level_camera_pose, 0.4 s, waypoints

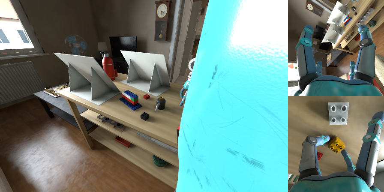R 273 320 503, 0 100 0, -70 0 71, 47, tips 0 -30 123, 94 0 111, 0 30 123, -93 0 111. L -454 -67 -184, 37 26 89, 87 26 -43, 126, tips 0 73 123, 73 0 123, 0 -73 123, -73 0 123. Base. Head -60 30. Camera 340, 0 50 86, 100 0 0
R568580376500600500430500571047t500500500i500500500m500500500r500500500 L386483204537526589587526457126t500500500i500500500m500500500r500500500 B500500500 E500500

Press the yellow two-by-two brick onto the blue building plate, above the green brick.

R568580376500600500430500571026t500509499i503500497m500490498r497500497
